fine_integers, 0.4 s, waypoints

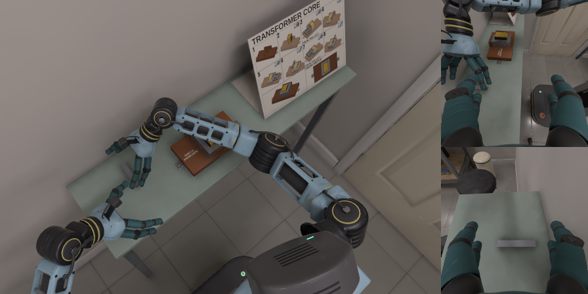R 586 59 82, 2 68 -73, 100 -4 0, 112, tips 19 -66 131, 19 66 131, -19 66 131, -19 -66 131. L 427 107 186, 7 -77 -64, -100 -8 0, 112, tips 19 66 131, 19 -66 131, -19 -66 131, -19 67 131. Base. Camera 141 153 1075, 29 -32 -90, -64 -77 7
58636,5905,8183,-18182,-17520,-7146,11170,1858,-6621,13144,1857,6590,13114,-1857,6615,13095,-1857,-6623,13126,42670,10742,18596,17808,-16354,8361,11170,1857,6603,13128,1857,-6608,13108,-1857,-6579,13113,-1857,6666,13077,0,0,0

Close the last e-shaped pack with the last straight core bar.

59119,6803,6383,-18239,-17505,-7244,11170,1858,-6625,13141,1857,6597,13108,-1857,6573,13079,-1857,-6531,13110,42335,11278,18796,17800,-16347,8378,11170,1856,6645,13152,1857,-6574,13119,-1857,-6587,13107,-1857,6811,13056,-2,16,-1
